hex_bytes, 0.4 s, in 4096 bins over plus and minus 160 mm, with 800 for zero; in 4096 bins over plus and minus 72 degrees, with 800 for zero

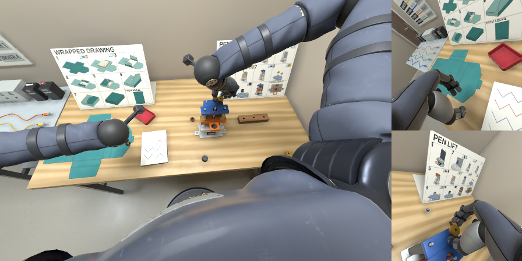R 101 433 396, 2 100 1, 73 -2 68, 30, tips 15 24 124, 24 69 125, 6 69 125, -10 40 66, -21 40 59. L -290 511 240, 0 100 0, 85 0 -53, 30, tips 15 -24 124, 24 -70 125, 6 -69 125, -10 -40 67, -21 -39 60. Base. Head -21 61. Camera 643, 0 87 49, 100 0 0

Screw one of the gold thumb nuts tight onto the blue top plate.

7FE7F87FC7F981B407AFE800800800800800800800800800800800800800800800800800800800800800AE9800800800800800800800800800800800800800800800800800800800800
